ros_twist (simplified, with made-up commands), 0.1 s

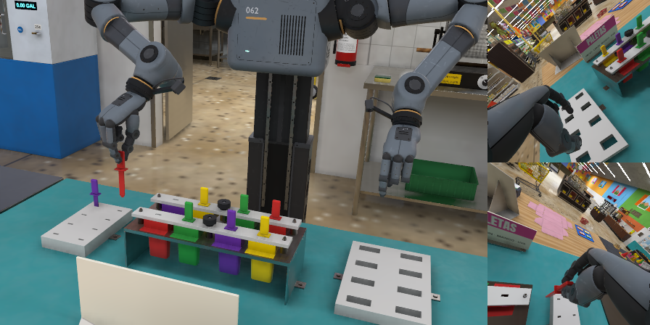R 605 -236 245, 4 -1 -100, 84 -54 4, 0, tips 16 38 123, 24 56 124, 6 44 63, -13 42 57. L 463 337 197, 1 0 -100, -100 8 -1, 26, tips 17 -17 123, 26 -76 125, 6 -43 74, -13 -40 67. Base. Camera 1538 260 622, -91 -22 -35, -25 97 4

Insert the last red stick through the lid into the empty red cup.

right_twist: {linear: {x: 0.047, y: 0.208, z: 0.030}, angular: {x: 0.06, y: -0.09, z: -0.14}}
right_gripper: {position: 0.000}
right_thumb: {thumb_x: 0.000, thumb_y: 0.000, thumb_z: 0.000}
right_index: {index_x: 0.000, index_y: 0.000, index_z: 0.000}
right_middle: {middle_x: 0.000, middle_y: 0.000, middle_z: 0.000}
right_ring: {ring_x: 0.000, ring_y: 0.000, ring_z: 0.000}
left_twist: {linear: {x: 0.000, y: 0.000, z: 0.000}, angular: {x: 0.00, y: 0.00, z: 0.00}}
left_gripper: {position: 0.027}
left_thumb: {thumb_x: 0.000, thumb_y: 0.000, thumb_z: 0.000}
left_index: {index_x: 0.000, index_y: 0.000, index_z: 0.000}
left_middle: {middle_x: 0.000, middle_y: 0.000, middle_z: 0.000}
left_ring: {ring_x: 0.000, ring_y: 0.000, ring_z: 0.000}
cmd_vel: {linear: {x: 0.000, y: 0.000}, angular: {z: 0.00}}
